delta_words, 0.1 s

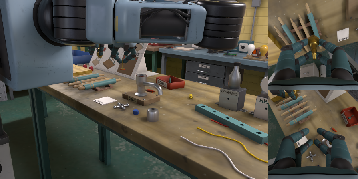R -45 140 864, -13 75 65, 98 1 18, 19, tips 18 -18 131, 19 18 131, -19 9 131, -19 -8 131. L -168 148 1015, 0 100 0, 38 0 -93, 21, tips 18 19 131, 19 -18 130, -19 -6 127, -19 6 127. Base. Camera 1174, 0 30 95, 100 -1 0

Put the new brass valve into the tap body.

R right 59 down 4 away 12 cw 17 open 1t500500500i500500500m500493497r500507497 L right 0 close 15t500485495i501522490m500508496r500491495 B500500500
